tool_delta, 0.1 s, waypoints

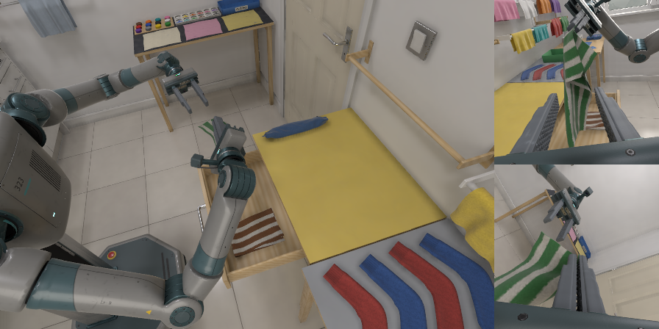R -138 533 605, -26 14 95, 50 -82 26, 3. L -238 608 787, 51 21 -83, -85 0 -52, 55. Base. Camera 1641, -7 77 63, 100 9 0

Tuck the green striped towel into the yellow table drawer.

R502503500497499510498 L500500500498500501500 B500500500
